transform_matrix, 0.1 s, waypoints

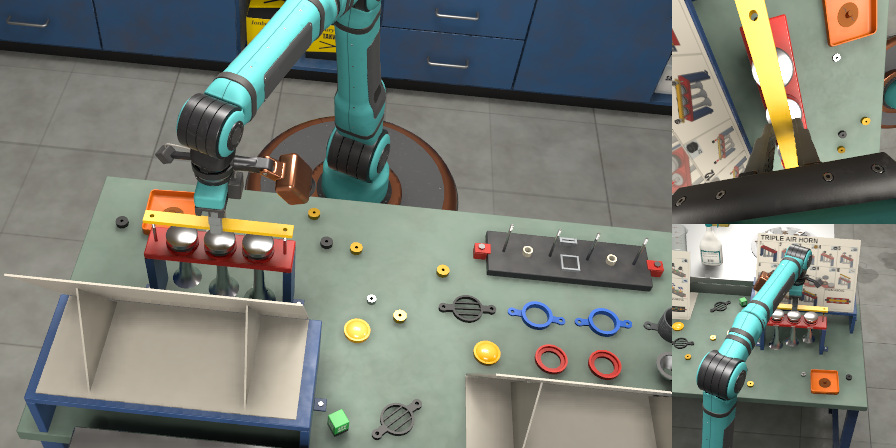R 659 -286 235, 0 0 -100, -100 10 0, 23. Camera 1609 -147 1374, -64 4 -77, 0 100 5
matrix: -0.095 -0.995 0.000 0.659 -0.995 0.095 -0.002 -0.286 0.002 0.000 -1.000 0.235; gripper: 0.023

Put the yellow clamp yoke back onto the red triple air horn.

matrix: -0.090 -0.996 -0.005 0.659 -0.996 0.090 0.004 -0.286 -0.003 0.005 -1.000 0.227; gripper: 0.013
